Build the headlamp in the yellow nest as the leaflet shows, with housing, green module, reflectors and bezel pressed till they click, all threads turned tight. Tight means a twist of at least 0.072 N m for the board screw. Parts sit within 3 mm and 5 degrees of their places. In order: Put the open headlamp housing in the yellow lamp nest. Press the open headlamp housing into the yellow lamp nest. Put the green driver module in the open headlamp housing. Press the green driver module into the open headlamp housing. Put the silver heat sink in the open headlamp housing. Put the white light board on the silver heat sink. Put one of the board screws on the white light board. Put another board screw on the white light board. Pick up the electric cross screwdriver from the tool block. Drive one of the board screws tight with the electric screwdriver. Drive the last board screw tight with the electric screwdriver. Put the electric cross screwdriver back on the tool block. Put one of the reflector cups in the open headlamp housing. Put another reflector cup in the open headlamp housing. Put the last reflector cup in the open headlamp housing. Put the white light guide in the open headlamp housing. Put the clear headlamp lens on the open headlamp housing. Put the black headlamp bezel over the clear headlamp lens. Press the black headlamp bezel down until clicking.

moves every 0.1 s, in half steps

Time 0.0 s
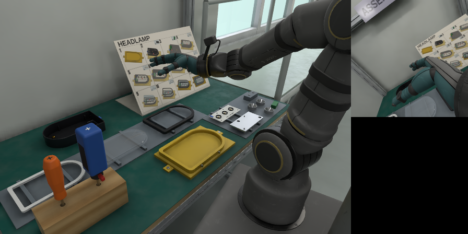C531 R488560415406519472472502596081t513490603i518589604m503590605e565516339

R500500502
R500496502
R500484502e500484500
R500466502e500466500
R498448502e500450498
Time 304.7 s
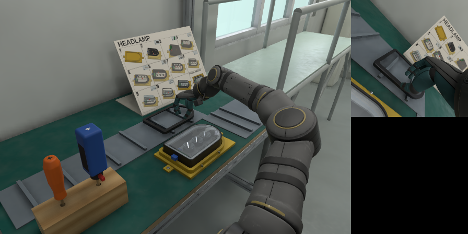C531 R506614444487599508428485568021t513522604i518556606m504556605e557570350

R495546505e505526505
R495534503
R498526502
R498514502502502500500
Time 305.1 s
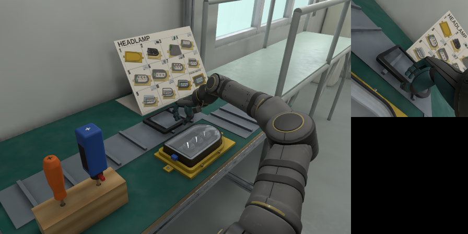C531 R505621445486599508428485568021t513522604i518556606m504556605e557574351

hold
hold
R500500500500500500500t500502500i500496499m500498500
Rt500504500i500494499m500496500
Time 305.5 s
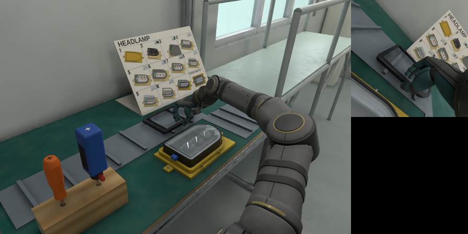C531 R505622445486599509429484568019t513523604i518554605m504555605e558574351

Ri500494500
Rt500503500m500496500
Rt500503500i500496500m500496500
Rt500503500i500495500m500496500
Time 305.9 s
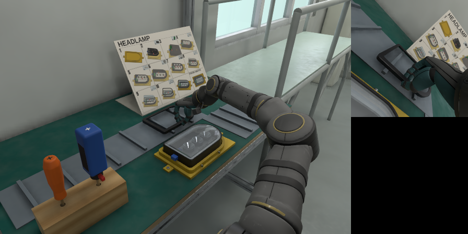C531 R505622445486599509429484568010t513527604i518549605m504550605e558574351

Rt500503500i500495500m500496500
Rt500499500i500500499m500496500
Ri500501499m500495500
Rt500505499i500495499m500500499
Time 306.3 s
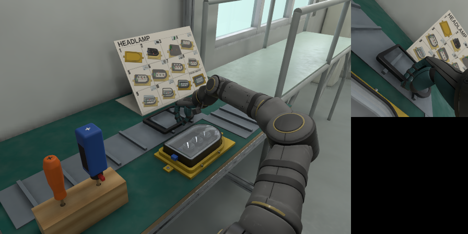C531 R505621445486599509429484568009t513526604i518548605m504547606e558574351

Rt501512497i499491498m500499499
Rt502518494i499487496m500497498
Rm500496498
Ri499487495m500495498
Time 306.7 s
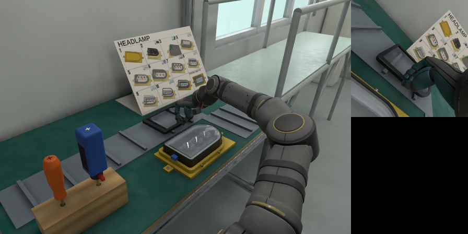C531 R505621445486599509429484568006t513529604i518546606m504547605e558574351

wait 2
R498488500
R498474500
R500456500
R501444494
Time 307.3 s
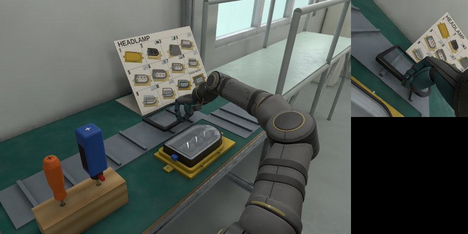C531 R505618445486599509429484568006t513529604i518546606m504547605e557573351

R511438474
R523440445
R537456412
R548476387e579454399
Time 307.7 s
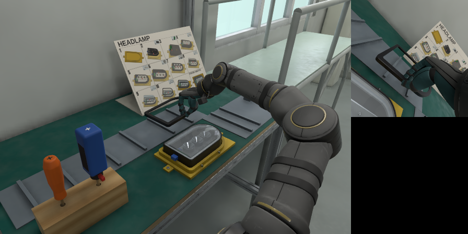C531 R509609436486599509429484568006t513529604i518546606m504547605e562566345

R555492372
R556500366
R554502370
R550502379
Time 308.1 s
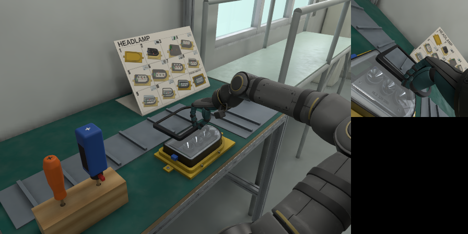C531 R519608415487599510429484568006t513529604i518546606m504547605e574559325

R542502400
R531502423
R523502445
R516502460
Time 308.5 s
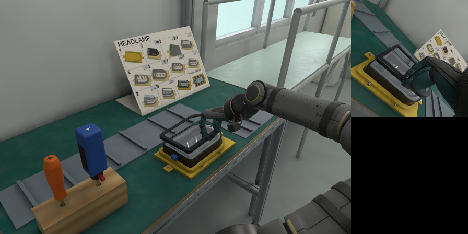C531 R524608404486599509429484568006t513529604i518546606m504547605e579558311

R508500477
hold
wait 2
R500500500
R500504500496500501500
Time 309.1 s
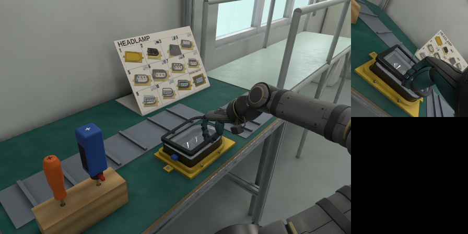C531 R525608401486599509429484568006t513529604i518546606m504547605e580558308

R502508500494500501500
R502512500494500501500
R502512502
R500514502496500499500
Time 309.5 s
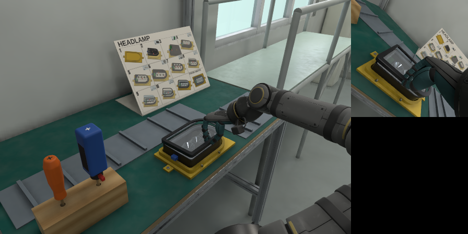C531 R525610400486599506429486569006t513529604i518546606m504547605e580559309

R500514502
R500514500t501515495i499486494m500496498
R500512500
hold
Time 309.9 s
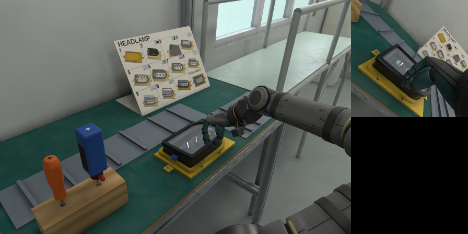C531 R526612400486599505429487569006t512528604i518546606m504547605e580559310

hold
hold
R498500502
hold
hold
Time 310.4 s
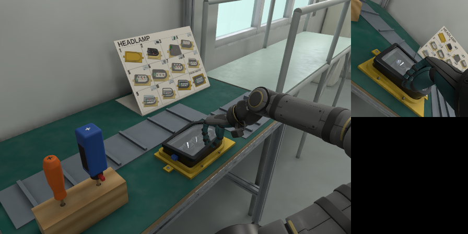C531 R525613400486599505429487569006t512528604i518545606m503547605e580559310

Rt502511497i499492497m500497499
Rt500503500i500498500m500499500
Rt500499500i500501500m500501500
Rt500499500i500502500m500502500
Rt500499499i500502499m500503499
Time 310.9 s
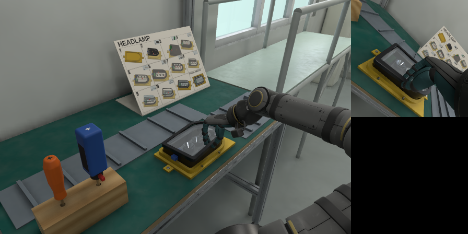C531 R525613400486599505429487569009t511526605i518546606m503548605e580559310

Rt500498500i500503500m500503500
Rt501494499i500510499m500507500
Rt501495500i500509500
Rt501498500i500506500m500505501
